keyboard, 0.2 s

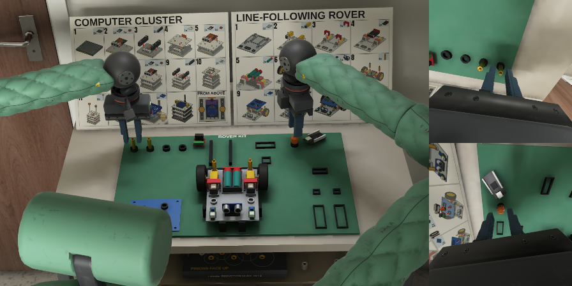R 154 1123 1416, 0 100 0, 24 0 -97, 30. L -261 1139 1418, 0 100 0, -100 0 3, 22. Camera 1190, -3 64 77, 100 4 0

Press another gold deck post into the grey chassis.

L> f5
